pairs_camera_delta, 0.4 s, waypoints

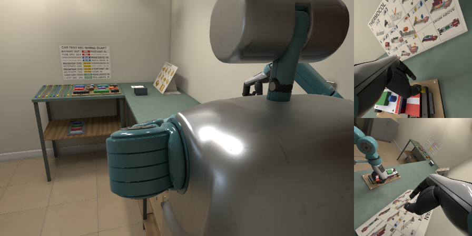R 300 -60 960, -4 94 35, -60 -31 74, 8, tips 16 30 124, 15 63 125, 7 44 75. L 83 180 1060, -4 94 35, -66 24 -71, 10, tips 15 -29 124, 15 -64 125, 7 -44 74. Base. Camera 600, 4 -94 -35

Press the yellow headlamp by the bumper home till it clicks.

R: position x=+0 y=+0 z=+1 rotation rx=-0.1 ry=+0.0 rz=+0.0 grip=-1 thumb thumb_x=+0 thumb_y=+0 thumb_z=+0 index index_x=+0 index_y=+1 index_z=+0 middle middle_x=+0 middle_y=+0 middle_z=+0 | L: position x=-1 y=+13 z=+4 rotation rx=-0.1 ry=+0.0 rz=+0.0 grip=-1 thumb thumb_x=+0 thumb_y=+0 thumb_z=+0 index index_x=+0 index_y=-1 index_z=+1 | base forward=+0 left=+0 turn_left=+0.0
